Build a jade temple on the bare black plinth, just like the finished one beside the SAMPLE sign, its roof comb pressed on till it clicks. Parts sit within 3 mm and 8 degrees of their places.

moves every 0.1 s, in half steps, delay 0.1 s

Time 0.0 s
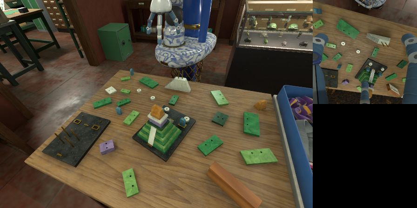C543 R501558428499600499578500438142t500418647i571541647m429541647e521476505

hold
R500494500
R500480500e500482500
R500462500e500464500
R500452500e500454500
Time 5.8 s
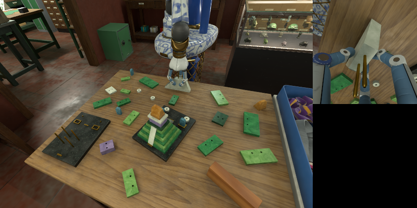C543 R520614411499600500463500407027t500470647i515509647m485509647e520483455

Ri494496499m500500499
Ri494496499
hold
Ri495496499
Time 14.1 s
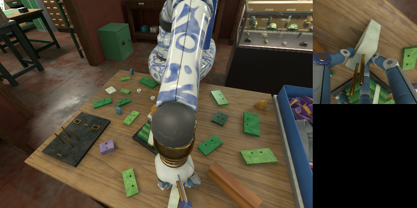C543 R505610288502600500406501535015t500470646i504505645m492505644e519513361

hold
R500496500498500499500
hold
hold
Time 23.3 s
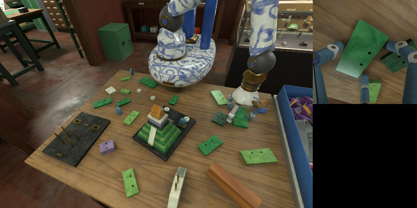C543 R579624360500600500406500533092t500446647i547527646m453527647e563491397

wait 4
R500500500500500500500
Rt500503500i497499500m502498500
Rt500505500i496498500m504497500
Rt500505500
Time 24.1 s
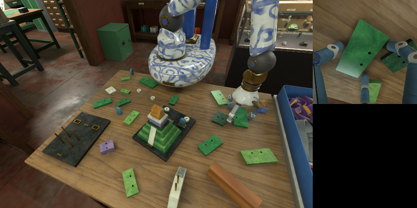C543 R579624360500600500406500533092t500447647i547527647m453527647e563491397

Rt500505500i496497500m504498500
Rt500505500i496497500m504498500
Rt500499500i496498500m504498500
Ri496498500m504497500
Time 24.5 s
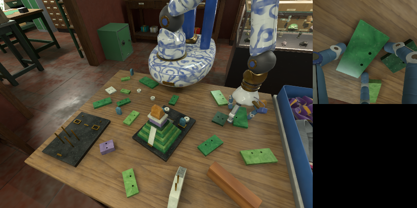C543 R580624360500600500406500533081t500452647i542524647m458524647e563491397

Rt500498500i495498500m504497500
Ri496498500m504497500
Ri496498500m505498500
Ri496498500m505498500
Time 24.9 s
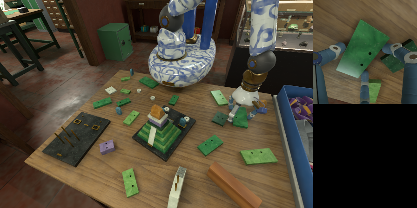C543 R579624360500600500406500533076t500450647i539522647m463521647e563491397

Ri496498500m500500499
Ri496497500m499500500
Ri496497500
Ri496497500m499500500
Rt500501500i499499500m501499500
Rt500505500i495497499m506496499
Rt500510499i489493497m512492497
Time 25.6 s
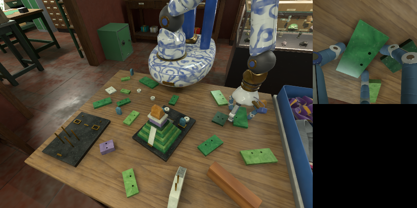C543 R579624360500600500406500533072t500451647i535520647m464521647e563491397

Rt500515498i483490495m517490495
hold
Rt500518497i489489496m511489497
Rt500519496i493488497m506489497
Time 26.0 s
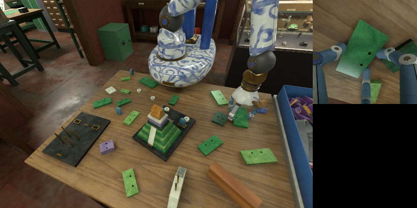C543 R579624360500600500406500533057t500453647i524519645m475519645e563491397

R500496500t500517497i495488497m505488498
R500480500i495487497
R498460499i495486497m504487497
R492432498
R479410497i496487497m503487497
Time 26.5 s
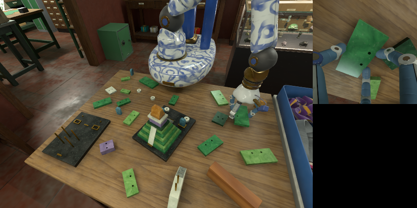C543 R579621360500600500405500533057t500452647i524518645m475518645e561489399

R459396493
R438394490i497487497m503488497
R419406483
R405418481i498487498m502488498
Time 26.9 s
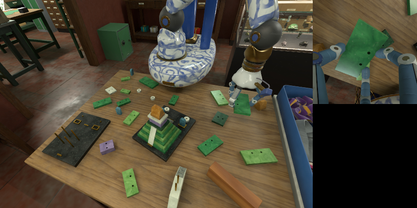C543 R572601359501600500405501533057t500452647i524517645m475517645e550476408

R396432481
R388440479
R382452478501502503500i499487497m501487498
R378460477
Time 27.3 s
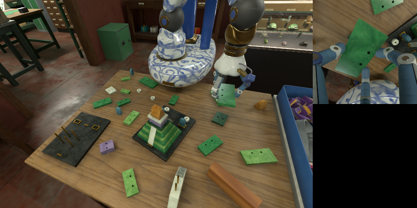C543 R551586355501600500405501533057t500451647i525516646m475517645e535468413

R378466477
R377472478
R375478477500502500500
R374482477
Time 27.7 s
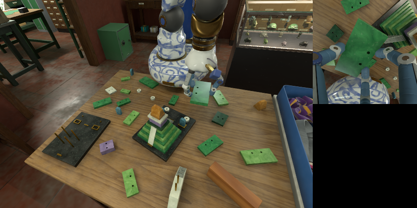C543 R525579350500600500406500533057t500451647i525516645m474516646e525465414

R374486475
R375490477
R374494477
R374496477
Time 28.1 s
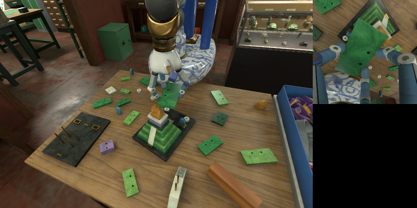C543 R499576346501600500406500534057t500451647i525516645m474516646e520467409

R374500477499502502500
R376504476
R376508476
R375512477
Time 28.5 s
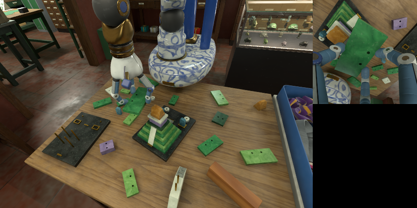C543 R473576341500600500406500535057t500451647i525516645m474516646e513472397

R375516477
R377518478497502501500
R380524477
R380530477
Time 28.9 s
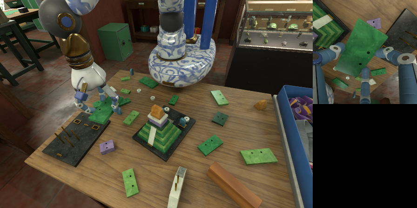C543 R447579336500600501406500535057t500451647i525516645m474516646e500481385

R383538476
R386546478
R400556481
R421560484
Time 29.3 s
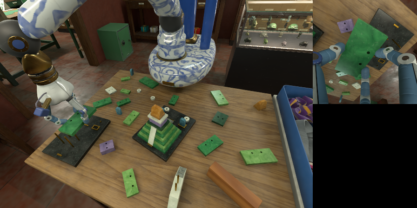C543 R422587332500600501407500536057t500451647i525516645m474516646e483496377

R452554490497502501500
R478542494
R493524497
R499508497499500502500
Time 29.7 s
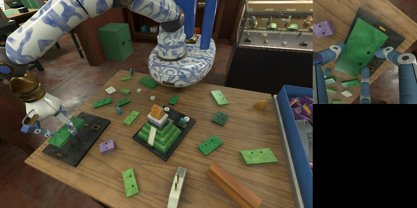C543 R410599329501600500407500536057t500451647i525516645m474516646e472509374

hold
hold
hold
hold
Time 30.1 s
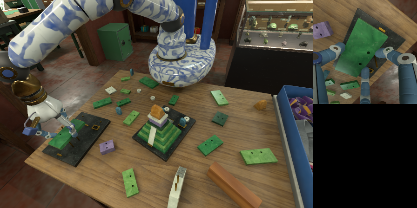C543 R410600329500600500407500536057t500451647i525516645m474516646e472510374

hold
R501498503
R502500505503500499500
R504500506
R502502505
R501506503
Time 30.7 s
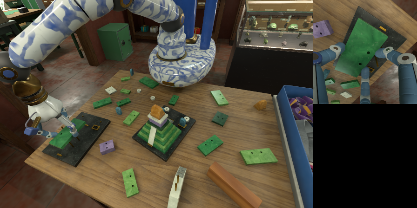C543 R410600330500600501407500536057t500451647i525516645m474516646e472510373

R499508502
R500510500
R500510500
R500510500
